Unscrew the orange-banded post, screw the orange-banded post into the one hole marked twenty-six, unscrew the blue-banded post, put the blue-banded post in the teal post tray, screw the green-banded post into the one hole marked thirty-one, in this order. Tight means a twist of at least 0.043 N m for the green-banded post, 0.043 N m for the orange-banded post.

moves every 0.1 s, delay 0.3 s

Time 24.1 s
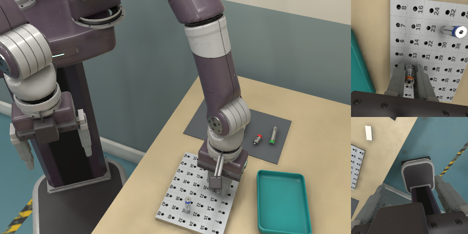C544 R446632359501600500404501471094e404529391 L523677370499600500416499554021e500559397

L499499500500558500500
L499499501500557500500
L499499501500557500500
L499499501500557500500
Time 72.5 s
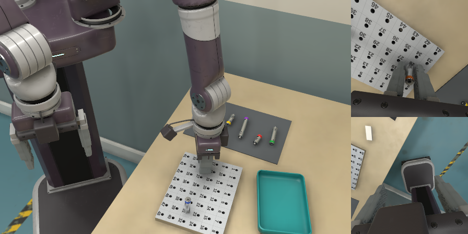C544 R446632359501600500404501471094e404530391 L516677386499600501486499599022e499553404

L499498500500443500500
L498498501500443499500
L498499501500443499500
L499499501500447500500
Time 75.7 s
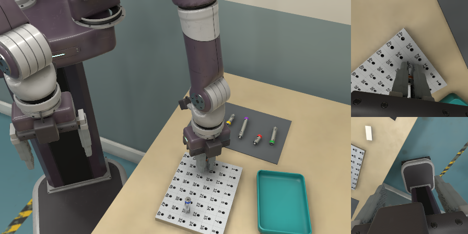C544 R446632359501600500404500471094e404530391 L516677386500600500597500525012e499553404

L499499501500557500500
L499499501500557500500
L499499501500557500500
L499499501500557500500
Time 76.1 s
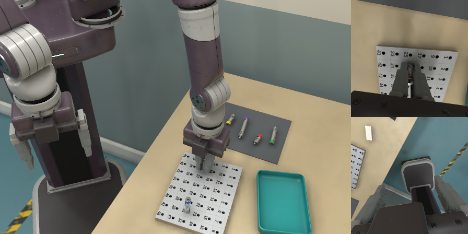C544 R446632359501600500404501471094e404530391 L516677386499600500584501445012e499554404

L499499501500557500500
L499499501500553500500
L499499501500534500500
L499499501500514500500
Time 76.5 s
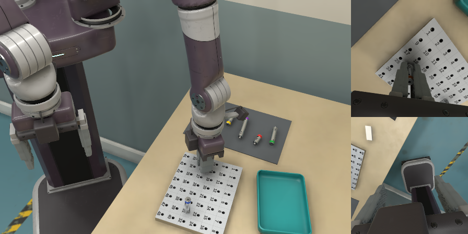C544 R446632359501600500404500471094e404530391 L516677386499600500516501401012e499554404

hold
hold
L499499501500499500510
L499499501500499500509
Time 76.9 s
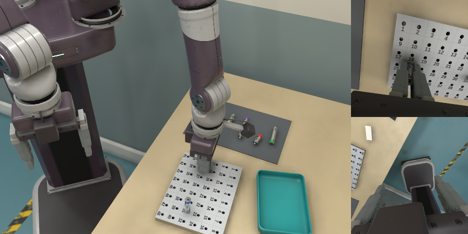C544 R446632359501600500404500471094e404530391 L516677386499600500466500406012e499554404

hold
hold
L499499500500497500500
L499499500500477500500
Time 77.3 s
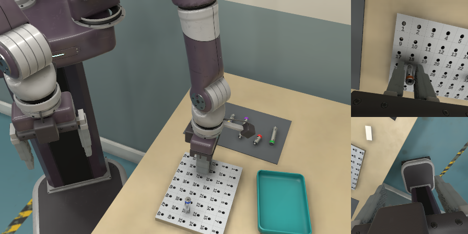C544 R446632359501600500404500471094e404530391 L516677387499600500466500406021e499554404

L499499501500456500500
L499499501500445500500
L499498501500443500500
L499498500500443500500
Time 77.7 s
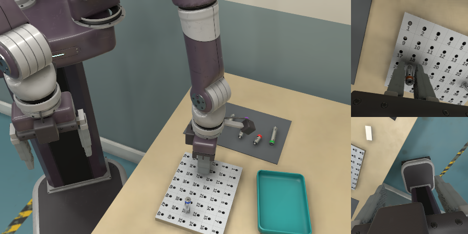C544 R446632359501600500404501471094e404530391 L516677386499600500487500401021e499554404

L499499500500443500500
L499499501501443500500
L499499501501443500500
L499499500500443500500
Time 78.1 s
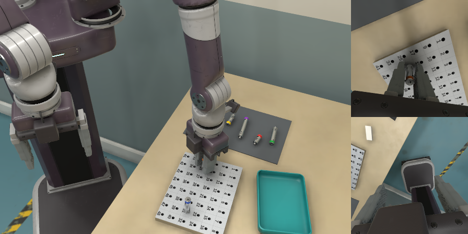C544 R446632359501600500404500471094e404530391 L516677386499600500564501423021e499553404

L499499500500443500500
L499498501500443500500
L499498501500443500500
L499499501500443500500
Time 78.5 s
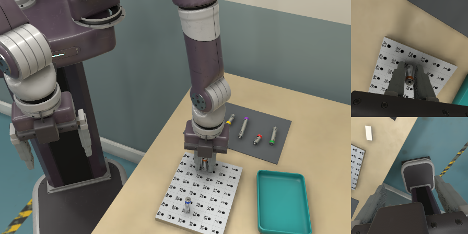C544 R446632359501600500404500471094e404530391 L516677386499600500600501495021e499554404

L499499500500443500500
L499499500500443500500
L499499501500443500500
L498499501500443500500
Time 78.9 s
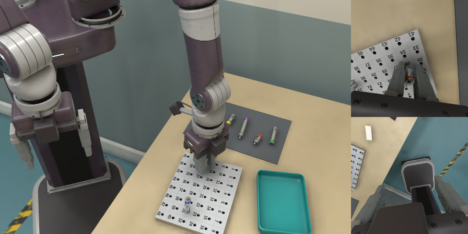C544 R446632359501600500404501471094e404530391 L516677387499600500571500570021e499553404

L498498501500443500500
L499498500500443500500
L499499500500443500500
L499499500500443500500
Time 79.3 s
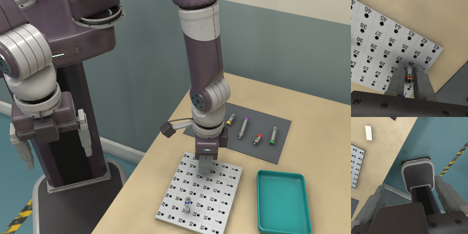C544 R446632359501600500404500471094e404530391 L516677387499600500497499600021e499553404

L499499501500443500500
L499499501500443500500
L499499501500443500500
L499499501500443500500
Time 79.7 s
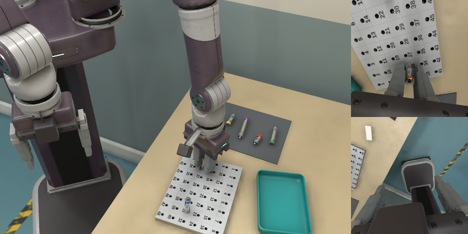C544 R446632359501600500404500471094e404530391 L516677386499600501424499565021e499553404

L499499501500447499500
L499499500500466499500
L499498500500487500500
hold
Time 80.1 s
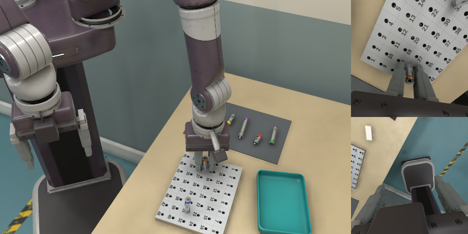C544 R446632359501600500404500471094e404530391 L516677387499600500401499489021e500553404

L499499501500500500479
hold
hold
hold
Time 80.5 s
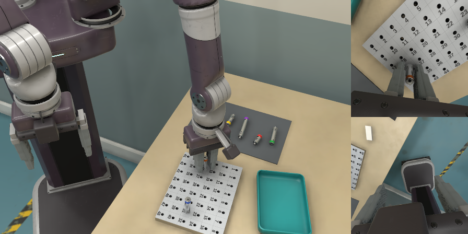C544 R446632359501600500404500471094e404530391 L516676386499600500405499468016e499553404

L499499501500504500500
L499499501500523500500
L499499501500544500500
L499499501500555500500
L499499501500557500500
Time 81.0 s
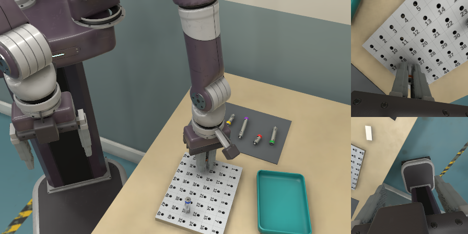C544 R446632359501600500404500471094e404530391 L516676386499600500405499470012e499553404

L499499501500557500500
L499499501500557500500
L498499501500557500500
L498499501500557500500
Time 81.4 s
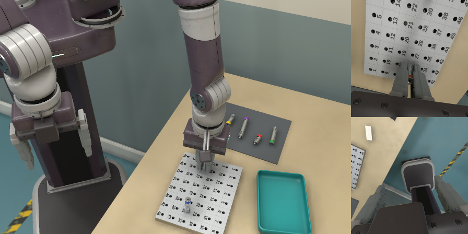C544 R446632359501600500404500471094e404530391 L516676386499600501408499540012e499553404

L498499501500557500500
L498499501500557500500
L498499501500557500500
L498499501500557500500
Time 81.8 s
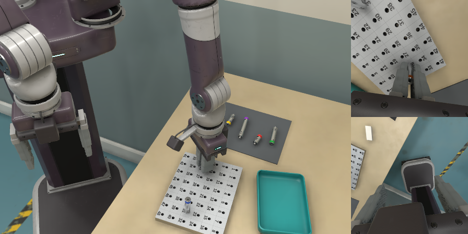C544 R446632359501600500404500471094e404530391 L516676386500600501467499595012e499553404

L498500501500557500500
L498500501500557500500
L498500501500557500500
L498500501500557500500
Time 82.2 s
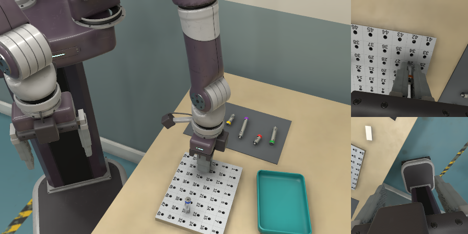C544 R446632359501600500404500471094e404530391 L516676386500600500547500588012e499553404

L498500501500557500500
L499500501500557500500
L499500501500557500500
L499500501500557500500
